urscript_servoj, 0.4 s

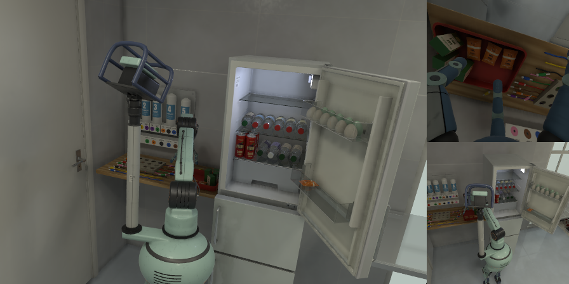R joints -13 43 61 -6 67 -52, 641 125 171, 10 -7 -99, 39 92 -2, 110, tips 0 -68 147, 97 56 127, -7 4 147. Torso joints 317. Base. Camera -1225 -276 925, 94 12 -31, 15 -99 7
servoj([-0.2273, 0.7448, 1.0665, -0.1114, 1.1775, -0.9012])
rq_move(58)
set_thumb([0.000, -0.068, 0.147])
set_index([0.097, 0.056, 0.127])
set_middle([-0.007, 0.004, 0.147])
set_torso([0.317])
set_base([0.000, 0.000, 0.0000])

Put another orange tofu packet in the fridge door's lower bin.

servoj([-0.2268, 0.7776, 1.0286, -0.1049, 1.1911, -0.8943])
set_thumb([0.000, -0.069, 0.147])
set_index([0.098, 0.056, 0.126])
